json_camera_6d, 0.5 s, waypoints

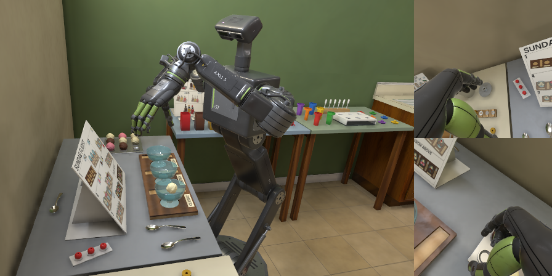R -336 -31 1618, 14 97 18, -86 21 -46, 29, tips 15 16 125, 15 78 125, 6 43 74, -10 40 66, -22 39 60. L -152 -33 895, -8 92 38, 76 -19 62, 96, tips 15 12 123, 21 -106 124, 4 -106 125, -13 -107 122, -28 -104 102. Base. Camera 722, 8 -92 -38
{"right": {"position": [-0.336, -0.031, 1.618], "rotation": [0.488, 0.096, -0.868, -0.862, 0.210, -0.462], "gripper": 0.029, "thumb": [0.015, 0.016, 0.125], "index": [0.015, 0.078, 0.125], "middle": [0.006, 0.043, 0.074], "ring": [-0.010, 0.040, 0.066], "little": [-0.022, 0.039, 0.060]}, "left": {"position": [-0.152, -0.033, 0.895], "rotation": [-0.645, -0.333, 0.688, 0.760, -0.191, 0.621], "gripper": 0.096, "thumb": [0.015, 0.012, 0.123], "index": [0.021, -0.106, 0.124], "middle": [0.004, -0.106, 0.125], "ring": [-0.013, -0.107, 0.122], "little": [-0.028, -0.104, 0.102]}, "base": [0.000, 0.000, 0.000]}

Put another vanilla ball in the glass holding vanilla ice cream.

{"right": {"position": [-0.395, -0.058, 1.741], "rotation": [-0.079, 0.105, -0.991, -0.997, -0.014, 0.078], "gripper": 0.029, "thumb": [0.015, 0.016, 0.125], "index": [0.014, 0.077, 0.125], "middle": [0.006, 0.044, 0.074], "ring": [-0.010, 0.041, 0.066], "little": [-0.021, 0.039, 0.060]}, "left": {"position": [-0.152, -0.033, 0.895], "rotation": [-0.645, -0.333, 0.687, 0.760, -0.192, 0.621], "gripper": 0.096, "thumb": [0.015, 0.012, 0.123], "index": [0.021, -0.106, 0.124], "middle": [0.004, -0.106, 0.125], "ring": [-0.013, -0.107, 0.122], "little": [-0.028, -0.104, 0.102]}, "base": [0.000, 0.000, 0.000]}
